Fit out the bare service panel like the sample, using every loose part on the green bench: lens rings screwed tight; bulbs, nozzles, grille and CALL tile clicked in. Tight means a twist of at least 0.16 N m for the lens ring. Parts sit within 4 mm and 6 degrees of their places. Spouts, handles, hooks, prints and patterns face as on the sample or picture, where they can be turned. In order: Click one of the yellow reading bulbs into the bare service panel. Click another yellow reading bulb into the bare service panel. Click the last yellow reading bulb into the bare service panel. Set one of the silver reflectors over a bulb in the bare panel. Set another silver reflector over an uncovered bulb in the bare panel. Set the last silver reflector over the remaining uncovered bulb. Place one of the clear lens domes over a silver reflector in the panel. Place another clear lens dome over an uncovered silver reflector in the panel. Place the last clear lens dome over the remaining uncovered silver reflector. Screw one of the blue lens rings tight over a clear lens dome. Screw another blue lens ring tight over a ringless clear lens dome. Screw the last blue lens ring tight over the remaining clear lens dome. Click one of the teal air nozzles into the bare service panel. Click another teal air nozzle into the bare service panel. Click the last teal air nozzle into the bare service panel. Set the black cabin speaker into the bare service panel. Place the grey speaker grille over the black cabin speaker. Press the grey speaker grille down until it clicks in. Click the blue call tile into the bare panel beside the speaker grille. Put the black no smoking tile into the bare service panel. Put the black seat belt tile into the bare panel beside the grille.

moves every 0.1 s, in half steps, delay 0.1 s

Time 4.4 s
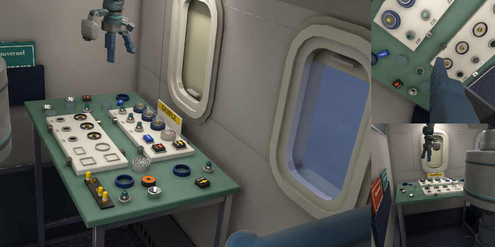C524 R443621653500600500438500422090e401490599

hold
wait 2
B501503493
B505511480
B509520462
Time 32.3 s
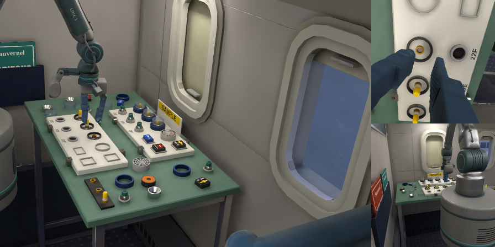C524 R431666604497600500403497474027e389520583

R537508375498526500500
R537508377498526500500
R539508376498526500500
R537508377496526500500
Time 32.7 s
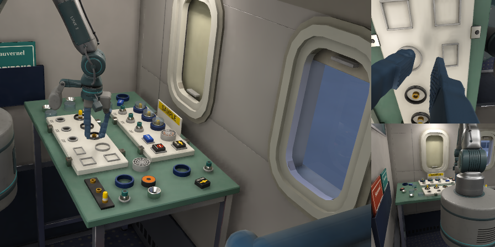C524 R439667580497600501400497492027e394521570

R538508376496526498500
R538508377498526498500
R536508375498526500500
R537508375498526500500
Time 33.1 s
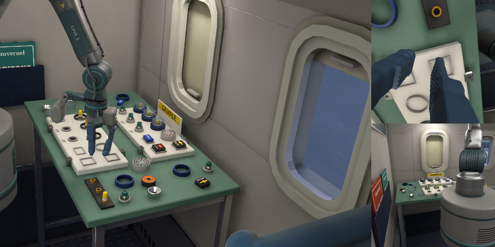C524 R447669555497600502401497510027e400525557

R538508377496526498500
R537508380498524498500
R536508388498522498500
R527508411498518500500
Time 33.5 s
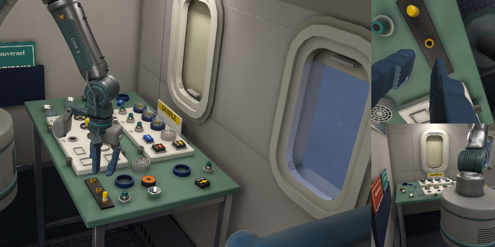C524 R455671530497600502404497527027e404530544

R519506438498514501500
R509504470
R502500489497502499500
hold
